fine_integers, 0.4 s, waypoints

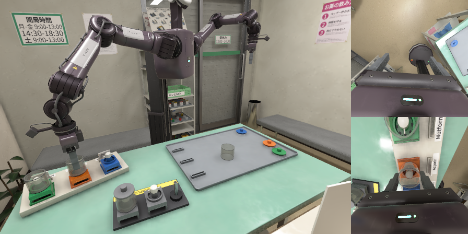R -86 -723 102, 0 0 -100, -85 53 0, 56. L 483 284 376, 0 0 -100, 0 -100 0, 110. Base. Camera 465 -1060 452, -37 86 -35, 93 38 -5
-8568,-72349,10163,15278,-27412,30,5637,48296,28401,37637,-31399,1,26,11000,0,0,0

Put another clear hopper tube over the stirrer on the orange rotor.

-8586,-72379,9236,15366,-27403,49,4651,48288,28428,37629,-31401,2,10,11000,1,11,-3
